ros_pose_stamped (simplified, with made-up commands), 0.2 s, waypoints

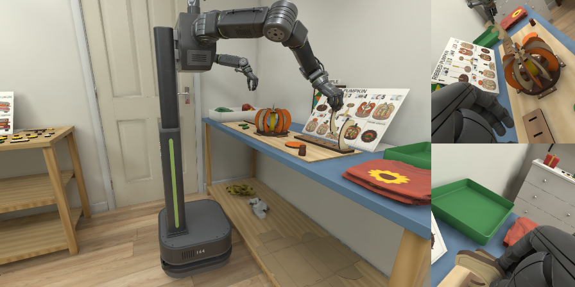R 566 -435 988, 31 4 -95, 14 -99 0, 0, tips 12 32 104, 21 43 106, 5 45 105, -8 34 51, -18 33 45. L 486 212 1060, 0 0 -100, -33 94 0, 14, tips 13 -26 105, 20 -53 105, 5 -53 105, -8 -34 56, -18 -33 50. Base. Camera -162 -1119 1088, 26 92 -28, 96 -28 -1
right_pose: {position: {x: 0.5665, y: -0.4354, z: 0.9877}, orientation: {x: -0.985, y: -0.068, z: -0.157, w: 0.010}}
right_gripper: {position: 0.0000}
right_thumb: {thumb_x: 0.0118, thumb_y: 0.0319, thumb_z: 0.1042}
right_index: {index_x: 0.0209, index_y: 0.0432, index_z: 0.1057}
right_middle: {middle_x: 0.0049, middle_y: 0.0449, middle_z: 0.1047}
right_ring: {ring_x: -0.0084, ring_y: 0.0339, ring_z: 0.0506}
right_little: {little_x: -0.0177, little_y: 0.0328, little_z: 0.0455}
left_pose: {position: {x: 0.4857, y: 0.2122, z: 1.0605}, orientation: {x: 0.169, y: -0.986, z: -0.001, w: 0.000}}
left_gripper: {position: 0.0145}
left_thumb: {thumb_x: 0.0125, thumb_y: -0.0259, thumb_z: 0.1048}
left_index: {index_x: 0.0196, index_y: -0.0532, index_z: 0.1050}
left_middle: {middle_x: 0.0050, middle_y: -0.0528, middle_z: 0.1051}
left_ring: {ring_x: -0.0081, ring_y: -0.0338, ring_z: 0.0557}
left_little: {little_x: -0.0181, little_y: -0.0332, little_z: 0.0498}
base: {forward: 0.0000, left: 0.0000, turn_left: 0.000}

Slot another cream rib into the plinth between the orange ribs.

right_pose: {position: {x: 0.5599, y: -0.3872, z: 1.0653}, orientation: {x: -0.947, y: -0.275, z: -0.160, w: 0.041}}
right_thumb: {thumb_x: 0.0179, thumb_y: 0.0684, thumb_z: 0.0815}
right_index: {index_x: 0.0138, index_y: 0.0240, index_z: 0.0947}
right_middle: {middle_x: 0.0038, middle_y: 0.0278, middle_z: 0.0938}
right_ring: {ring_x: -0.0083, ring_y: 0.0348, ring_z: 0.0475}
right_little: {little_x: -0.0179, little_y: 0.0337, little_z: 0.0434}
left_pose: {position: {x: 0.4858, y: 0.2122, z: 1.0605}, orientation: {x: 0.169, y: -0.986, z: -0.001, w: -0.003}}
left_gripper: {position: 0.0146}
left_thumb: {thumb_x: 0.0125, thumb_y: -0.0254, thumb_z: 0.1048}
left_index: {index_x: 0.0202, index_y: -0.0540, index_z: 0.1053}
left_middle: {middle_x: 0.0049, middle_y: -0.0526, middle_z: 0.1051}
left_ring: {ring_x: -0.0081, ring_y: -0.0338, ring_z: 0.0549}
left_little: {little_x: -0.0180, little_y: -0.0332, little_z: 0.0499}
base: {forward: 0.0006, left: 0.0000, turn_left: 0.000}
